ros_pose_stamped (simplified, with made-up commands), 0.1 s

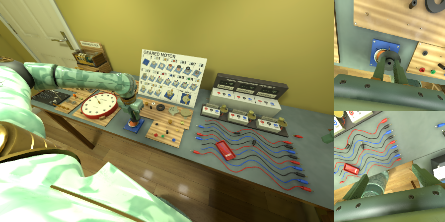R 519 -355 232, 0 0 -100, 0 -100 0, 110. L 391 373 67, 0 0 -100, 17 -98 0, 21. Base. Camera 148 39 530, 58 33 -74, 49 -87 0
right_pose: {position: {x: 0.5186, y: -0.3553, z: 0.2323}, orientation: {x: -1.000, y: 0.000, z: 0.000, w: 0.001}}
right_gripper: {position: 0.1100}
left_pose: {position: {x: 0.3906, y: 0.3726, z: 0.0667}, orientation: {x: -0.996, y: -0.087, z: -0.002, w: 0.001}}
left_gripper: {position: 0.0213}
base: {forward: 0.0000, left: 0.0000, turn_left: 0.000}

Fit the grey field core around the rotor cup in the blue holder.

right_pose: {position: {x: 0.5187, y: -0.3554, z: 0.2322}, orientation: {x: -1.000, y: 0.000, z: 0.000, w: 0.000}}
left_pose: {position: {x: 0.3778, y: 0.3859, z: 0.0603}, orientation: {x: -0.996, y: -0.087, z: -0.001, w: 0.001}}
left_gripper: {position: 0.0004}
base: {forward: 0.0001, left: 0.0000, turn_left: 0.000}
